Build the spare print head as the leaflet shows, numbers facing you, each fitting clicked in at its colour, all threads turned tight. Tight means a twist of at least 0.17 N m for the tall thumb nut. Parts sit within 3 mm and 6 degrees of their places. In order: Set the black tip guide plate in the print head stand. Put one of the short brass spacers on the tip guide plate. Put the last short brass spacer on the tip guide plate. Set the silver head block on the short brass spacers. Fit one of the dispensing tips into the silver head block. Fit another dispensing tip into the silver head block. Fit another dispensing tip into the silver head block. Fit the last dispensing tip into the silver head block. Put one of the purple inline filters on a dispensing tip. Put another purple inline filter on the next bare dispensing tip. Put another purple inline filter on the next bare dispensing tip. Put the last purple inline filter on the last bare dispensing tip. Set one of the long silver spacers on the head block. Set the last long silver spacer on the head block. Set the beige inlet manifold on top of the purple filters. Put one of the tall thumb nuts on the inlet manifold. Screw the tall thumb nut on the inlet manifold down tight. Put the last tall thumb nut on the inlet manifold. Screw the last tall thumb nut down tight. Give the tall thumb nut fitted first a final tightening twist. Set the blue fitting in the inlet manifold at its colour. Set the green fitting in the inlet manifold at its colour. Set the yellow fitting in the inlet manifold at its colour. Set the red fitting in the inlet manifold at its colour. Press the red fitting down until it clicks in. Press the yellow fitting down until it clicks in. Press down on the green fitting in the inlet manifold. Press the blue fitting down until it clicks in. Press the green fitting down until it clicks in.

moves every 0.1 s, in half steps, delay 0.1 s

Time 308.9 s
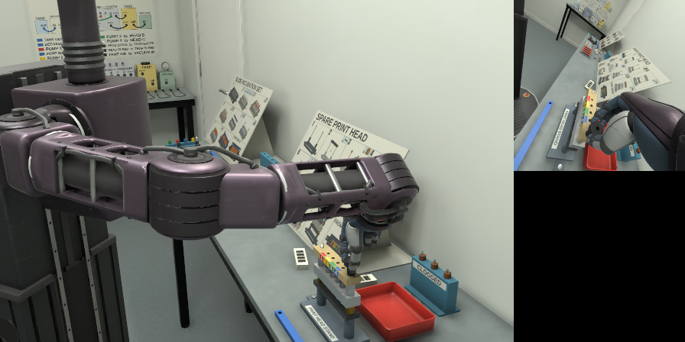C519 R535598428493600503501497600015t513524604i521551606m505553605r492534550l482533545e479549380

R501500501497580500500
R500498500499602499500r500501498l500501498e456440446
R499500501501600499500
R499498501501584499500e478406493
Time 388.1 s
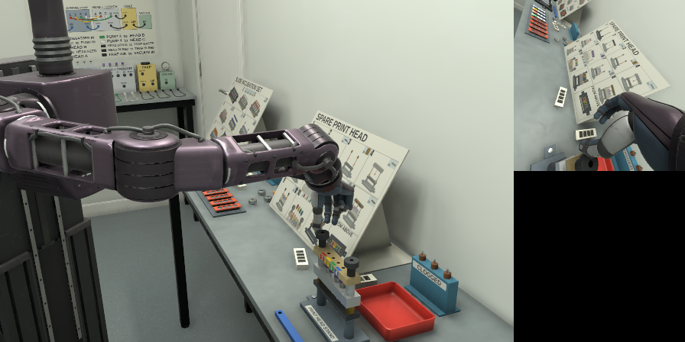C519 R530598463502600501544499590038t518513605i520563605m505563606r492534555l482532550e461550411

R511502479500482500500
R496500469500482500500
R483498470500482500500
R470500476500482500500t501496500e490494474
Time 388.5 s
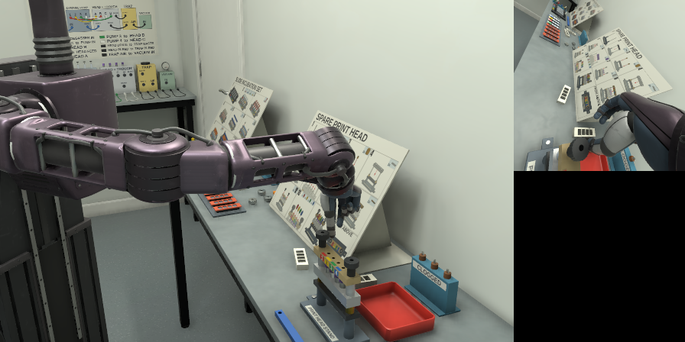C519 R532598459501600501533498594030t510520604i520563605m505563606r492534555l482532550e463552415

R465500480500482500500t503494500
R470500476500482500500t506493501
R477498475500484500500t510494501
R486498485t509497501
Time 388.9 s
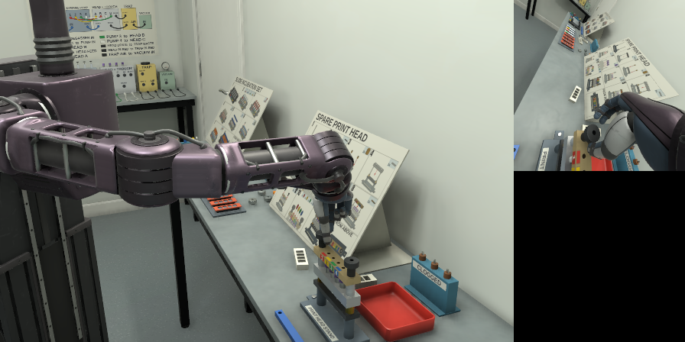C519 R527598454501600501521498598036t510515604i520563605m505563606r492534555l482532550e461551411

Rt502500500
Rt499502500
hold
hold
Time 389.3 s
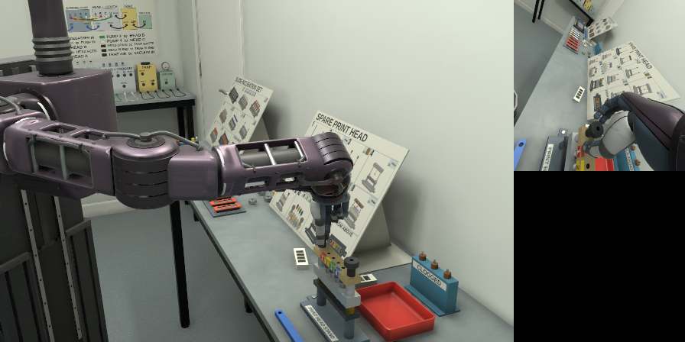C519 R526598452501600502518498598037t513514605i520563605m505563606r492534555l482532550e460552410

hold
Rt500505500i500495500m500494500
hold
Rt500505500i500495500m500494500
Rt500505500i500494500m500494500
Rt500505500i500495500m500494500
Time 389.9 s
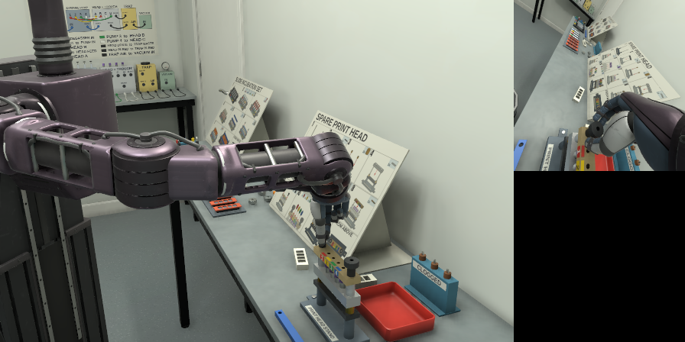C519 R526598452501600502519498598026t513519605i520559605m505558606r492534555l482532550e461552410

Rt500505500i500494500m500494500
Rt500502500i500494500m500499500
Rt500503499i500498499m500497498
Rt500511497i499496498m500494497r500500499l501501499
Rt501514496i499495498m500493497r500500497l501500498
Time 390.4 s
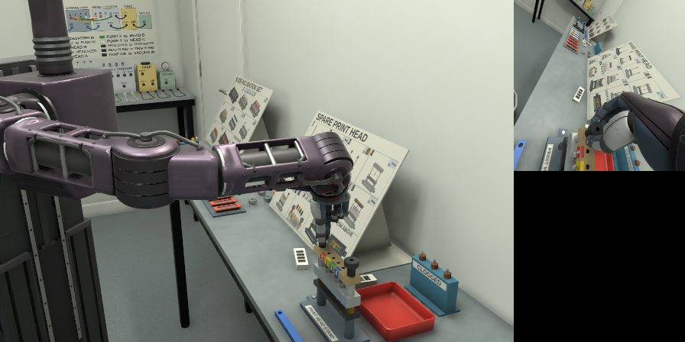C519 R526598452501600501519498598018t513523605i520553605m505553605r492534555l482533550e461552410

Ri499494498
Ri499493498m500493497l501500498
Rr500500498l501500498
Rr500500498
Rr500500498l500500498
hold
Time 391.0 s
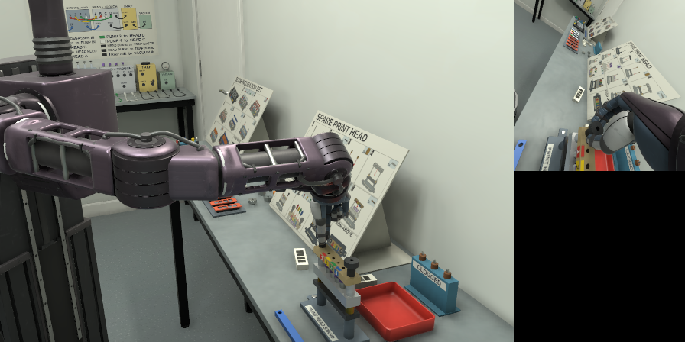C519 R526598452501600502519498598017t513524604i520553605m506553605r492534551l483533546e461552410

R499498501500514500500r500500498l500500498
R499498501497554500500
R499498501497588500500e466458439
R497498503500596500500t502514496r500501498l500501499
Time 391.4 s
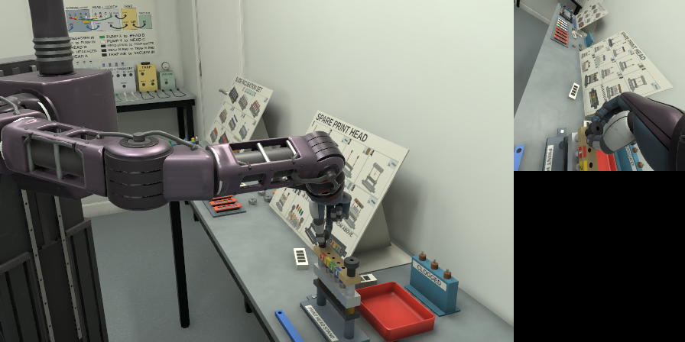C519 R526598452501600500539500592017t513524604i520553605m506553605r492534549l482533544e459551406

R497498503501590499500t502516495i499492497m499492497e483420478
R497498503501586499500t503517494i498491497m499491496
R497498503501584499500t503518494m499490496r500501499l500501500e499426514
R498500504500584500500e507458523
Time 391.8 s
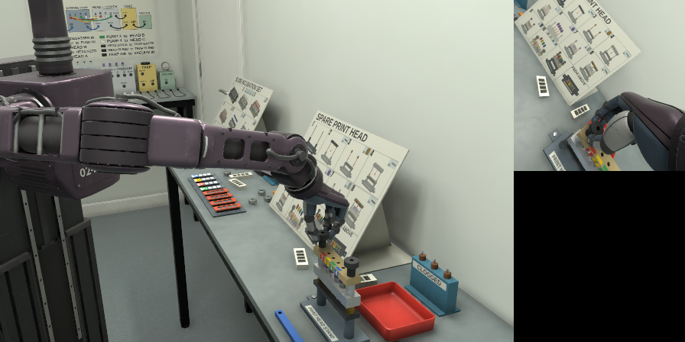C519 R526598452501600499584499554016t512525604i520553605m505553605r492535548l482534543e455537401

R500500503500592500500i499490497
R500498503500604500500
R500498503499614499500
R500498503499616499500e539500575
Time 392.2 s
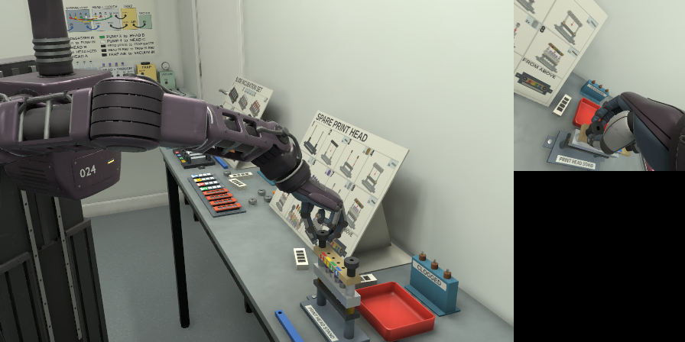C519 R526598452500600499600499493016t512525604i521553605m505553605r492535547l482534543e457531406

R498498504499582499500
R498498504499542501500
R497498503499512501500
hold
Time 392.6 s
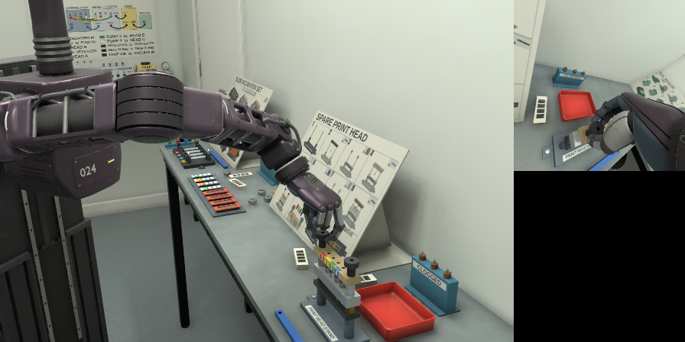C519 R526598452500600498586499449016t512524604i521553605m505553605r492535547l482534543e462531416

Rt504513496i498493498m500493497r499501499l500501499
Rt502507498i499496499m500496499r500501500
Rt500501500i500499500m500499500r500499500l500499500
Rt499498500i500501500m500501500r500499500l500499501
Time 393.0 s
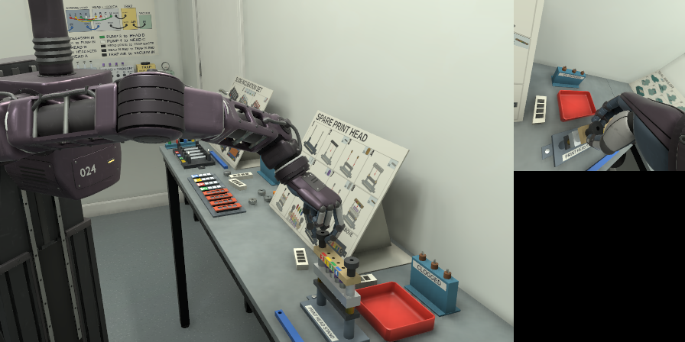C519 R526598452500600498586499449018t513523604i521554606m505554606r492535547l482534543e462531417

Rt499497500i500503500m500503500
R500500503t500493499i500508499m500508499r500500501l500500501
Rt500493500i500510499m500510499r500499503l500500502
Ri499507500l501499502
Ri499502500m500503500r500499505l501499505
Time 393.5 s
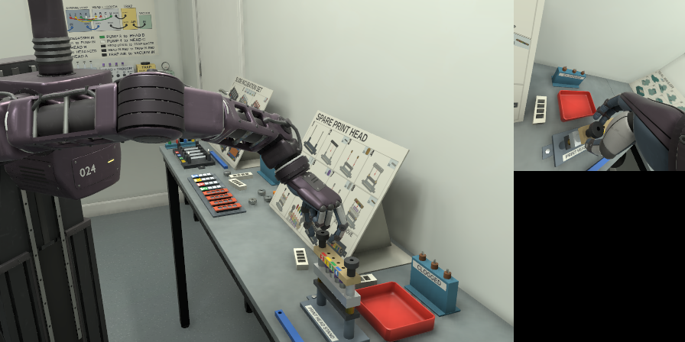C519 R526598452500600498586499449033t512517604i521563605m505562605r492534549l481534545e463531417

Rr500500504
Ri500499500
Rm500499500r500500502
Rr500500502l500500501
R501498499
R512496492
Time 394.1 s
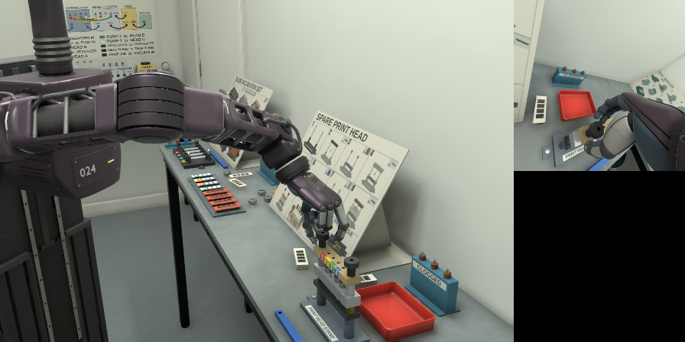C519 R526598452500600498586499449036t512515604i520563605m505563605r492534554l482533549e463531417

R524496491500498500500
R531498501500492500500
R534498507500484500500t501502500
R538498503499482499500t502507500
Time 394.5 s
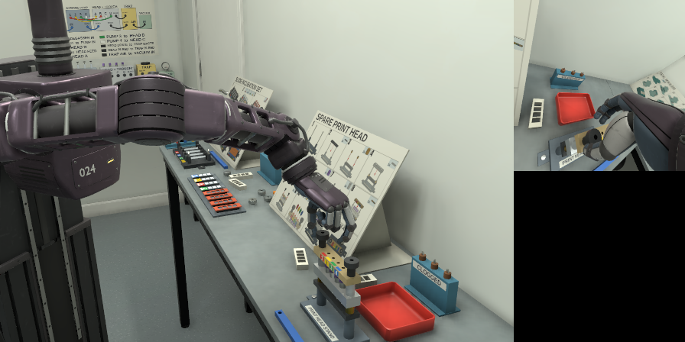C519 R530598451500600498587499451041t511509605i520563605m505563605r492534555l482533550e463533418

R539500489499482499500t503510500
R531500477499482499500t500513499
R514500471501482499500t498512499
R493498474501480499500t497508499e486494467
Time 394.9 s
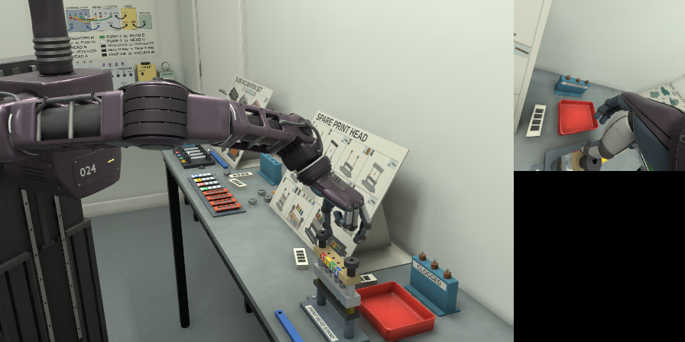C519 R536598451500600498592499462036t516514605i520563605m505563605r492534555l482533550e464535418

R475498488500480500500t499499500e482486465
R464498503500480500500t499496500e483482470
R464500517500482500500e486488475
R472500528500482500500t500494501
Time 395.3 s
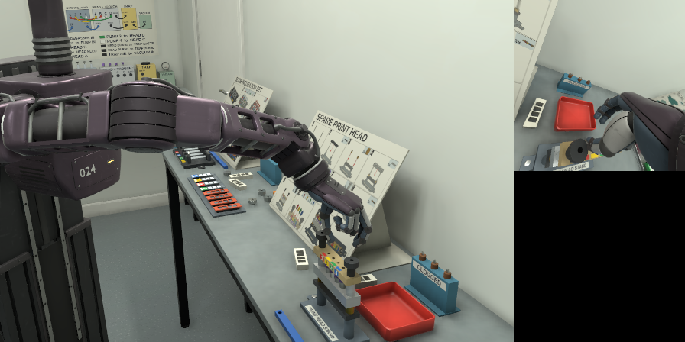C519 R534598447501600498597499474030t512521604i520563605m505563605r492534555l482533550e461533412

R484500539500482500500t502491501
R501500543500482500500t505491501
R518500540500482500500t509493501
R533500530500482500500t513499501
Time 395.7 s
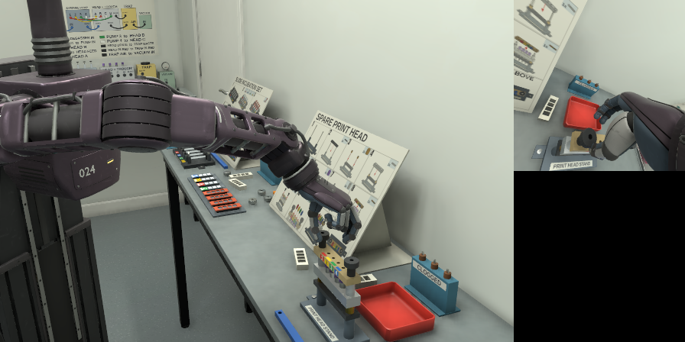C519 R530598451501600498599499486038t504513603i520563605m505563605r492534555l482533550e460533411

R540500515501482499500t514507501
R538500495501482499500t509513501
R525500480500482500500t503514500
R501500475500482500500t498508500
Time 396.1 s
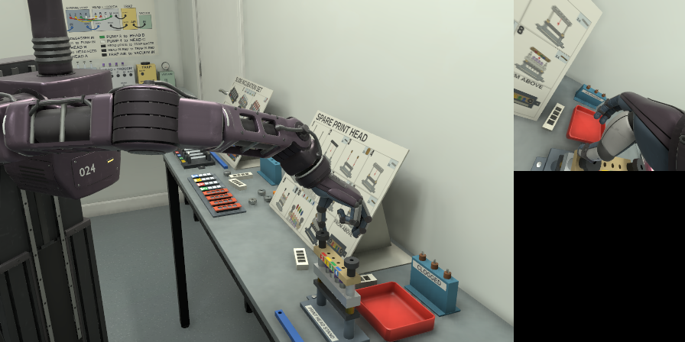C519 R536598454501600499600499498041t518510605i520563605m505563605r492534555l482533550e462535413

R481498482500482500500t495504500
R468498492500482500500t494500500
R462500503500482500500e481488471
R463500515500480500500t497492500
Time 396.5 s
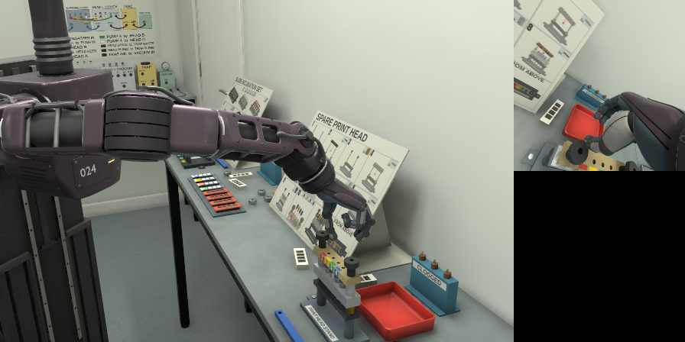C519 R535598450501600499599499510028t514522604i520563605m505563605r492534555l482533550e459536408

R470500530500480500500t500488501
R485500540500482500500t503487501
R504500545500482500500t508490501
R521500541500482500500t511497501
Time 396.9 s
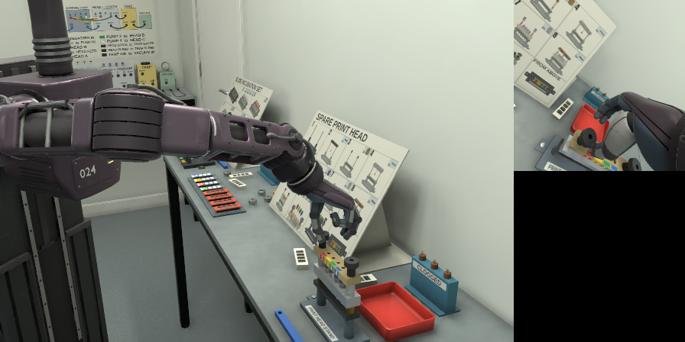C519 R530598452502600499597499523038t504513604i520563605m505563605r492534555l482533550e458534406

R534500528500482500500t512504501
R539500510501482499500t509512501
R531502493500482500500t503515500
R512500478500482500500t499514500
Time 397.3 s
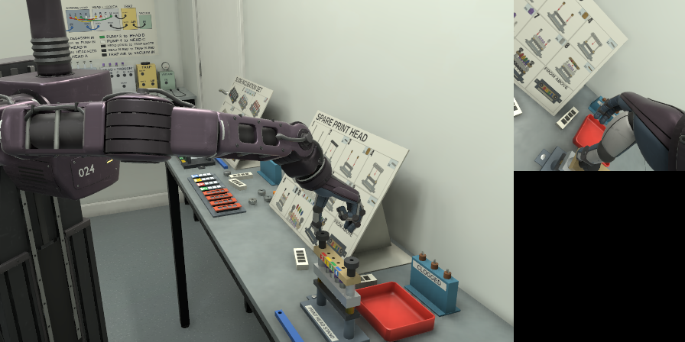C519 R535598458501600499594499535046t518505605i520563605m505563605r492534555l482533550e461538410

R493500474500482500500t496509499
R474498478501482499500t495502500
R464500490500482500500t494498500e480500467
R460500501500482500500t496493501e484492474
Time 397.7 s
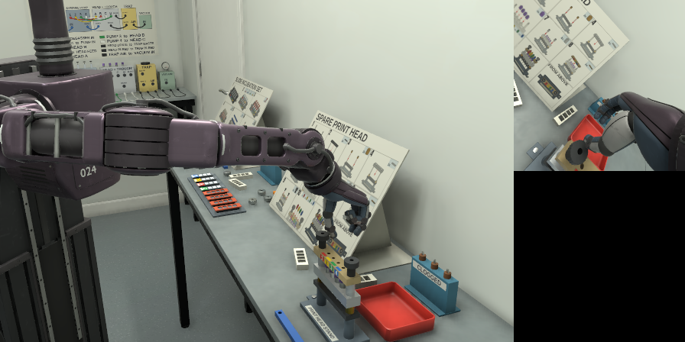C519 R535598454502600499589499546028t516523603i520563605m505563605r492534555l482533550e459540407

R463502515500480500500t499488502
R473502530501480501500t503485502
R487500542501482501500t508484502
R504500548501482501500t514488502
